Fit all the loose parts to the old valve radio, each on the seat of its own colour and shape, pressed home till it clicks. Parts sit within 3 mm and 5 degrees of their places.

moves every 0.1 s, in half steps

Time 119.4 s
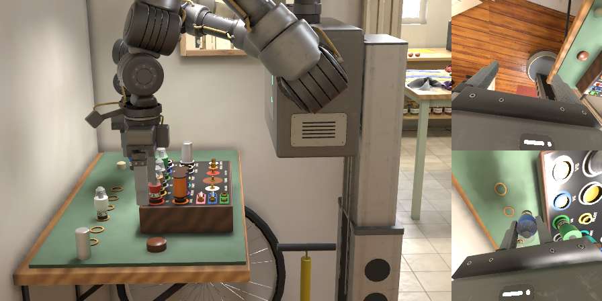C517 R435623662499600500600501501036e462527708 L464594505500600500499500600110e479479547

R596450513500500500500
R593464514
R577490510
R557514507
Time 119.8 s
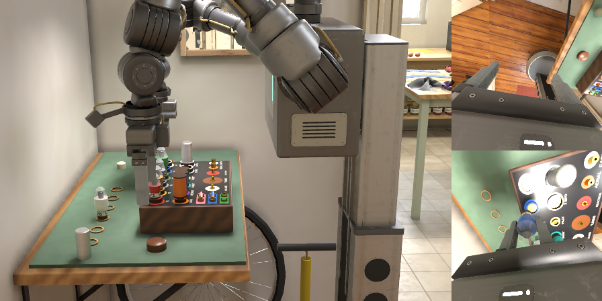C517 R452618665499600500600501501036e469523717 L464594505500600500499500600110e480479547

R531526503
R513526501
R500516500
hold
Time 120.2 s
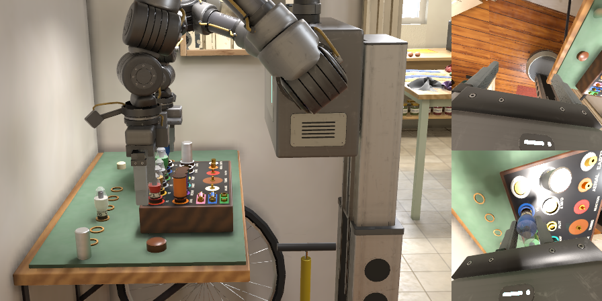C517 R454622665499600500600501501036e469526718 L463594505500600500499500600110e480479547

R500500500
hold
hold
hold
R500500500
